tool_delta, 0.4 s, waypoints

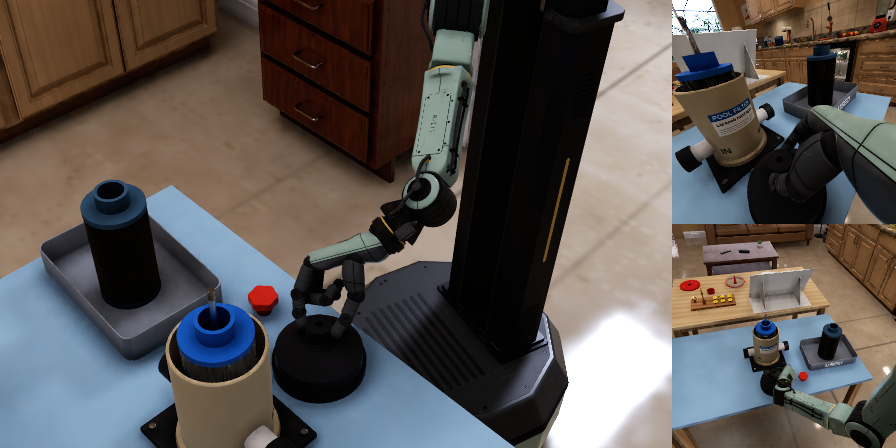R -16 1058 926, -22 73 -65, -95 0 32, 20, tips 20 28 148, 20 83 150, 8 51 86, -13 49 76. Camera 1155, 1 67 74, 100 -1 0

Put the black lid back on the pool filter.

R504500496500500500485t501517497i502483496m500500495r500500496
